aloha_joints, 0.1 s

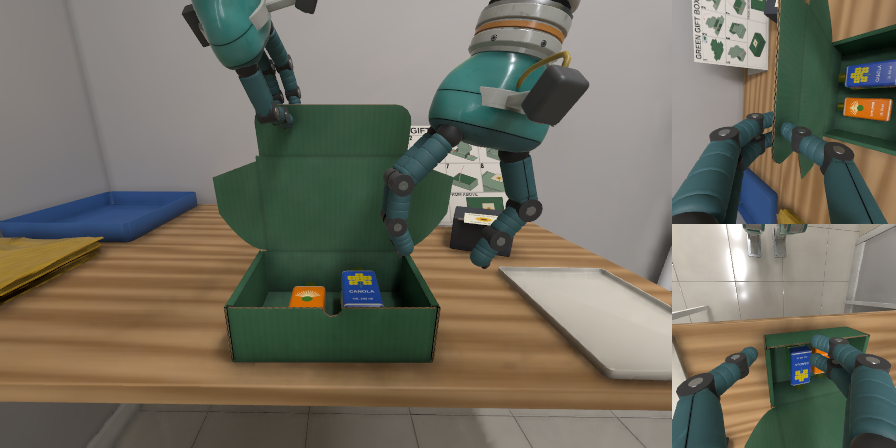R joints 81 53 -59 104 93 -86 -24, 446 -96 163, 0 22 -98, -2 98 22, 58, tips 0 -38 145, 12 37 146, -12 37 146. L joints 82 48 -50 104 54 -77 64, 593 63 275, 67 -25 -70, -72 0 -69, 0, tips 0 5 144, 12 -12 147, -12 -10 146. Torso joints 481. Base. Head 0 18. Camera 200 0 260, 95 0 -31, 0 -100 0
[1.437, 0.832, -0.877, 1.811, 0.947, -1.351, 1.124, 0.00, 0.000, 0.005, 0.144, 0.012, -0.012, 0.147, -0.012, -0.010, 0.146, 1.413, 0.924, -1.021, 1.816, 1.621, -1.508, -0.416, 0.46, 0.000, -0.038, 0.145, 0.012, 0.037, 0.146, -0.012, 0.037, 0.146, 0.481, 0.000, 0.000, 0.000, -0.001, 0.315]

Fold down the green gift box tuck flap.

[1.292, 0.866, -0.947, 2.037, 0.533, -1.281, 1.286, 0.00, 0.000, -0.004, 0.140, 0.012, 0.005, 0.141, -0.012, 0.002, 0.142, 1.417, 0.922, -1.021, 1.811, 1.621, -1.511, -0.418, 0.46, 0.000, -0.038, 0.145, 0.012, 0.037, 0.146, -0.012, 0.037, 0.146, 0.480, 0.000, 0.000, 0.000, -0.001, 0.316]
